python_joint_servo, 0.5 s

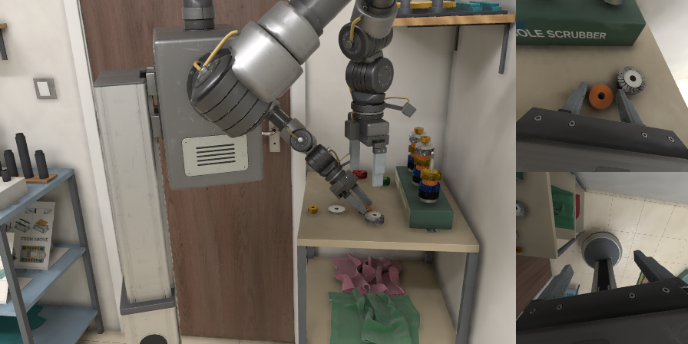R joints 134 0 -134 130 -32 12 -152, 377 -88 298, 0 0 -100, 0 -100 0, 110. L joints 49 55 -95 92 -3 -9 -113, 555 293 22, 58 -46 -67, -63 -78 0, 53. Torso joints 884. Base. Camera -36 -998 670, 18 92 -35, 98 -20 -4
right.servo_j([2.339, 0.005, -2.333, 2.272, -0.564, 0.215, -2.649])
right.gripper.move(0.110)
left.servo_j([0.861, 0.952, -1.658, 1.599, -0.048, -0.157, -1.974])
left.gripper.move(0.053)
torso.move(0.884)
base.move(0.000, 0.000, 0.000)

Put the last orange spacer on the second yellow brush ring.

left.servo_j([0.854, 0.948, -1.658, 1.590, -0.040, -0.154, -1.978])
left.gripper.move(0.031)
